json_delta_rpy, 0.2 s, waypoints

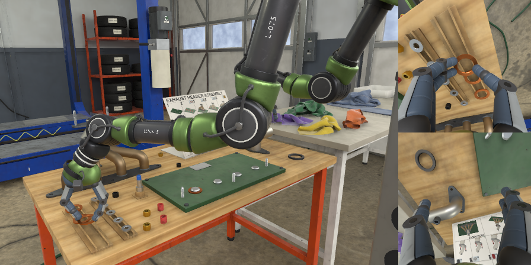R 567 -301 183, 0 0 -100, 17 98 0, 126, tips 0 -75 146, 12 74 147, -12 74 147. L 482 505 55, 0 0 -100, 51 86 0, 28, tips 0 23 145, 12 -22 147, -12 -22 147. Base. Camera -249 706 453, 76 -60 -25, -63 -78 -1

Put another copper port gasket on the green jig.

{"left": {"position": {"x": -1.6, "y": -37.6, "z": 10.3}, "rotation": {"roll": 0.0, "pitch": 0.1, "yaw": -1.0}, "grip": 0.10, "thumb": {"thumb_x": 0.0, "thumb_y": -13.1, "thumb_z": -4.5}, "index": {"index_x": 0.0, "index_y": 11.8, "index_z": -3.9}, "middle": {"middle_x": 0.0, "middle_y": 10.9, "middle_z": -3.5}}}
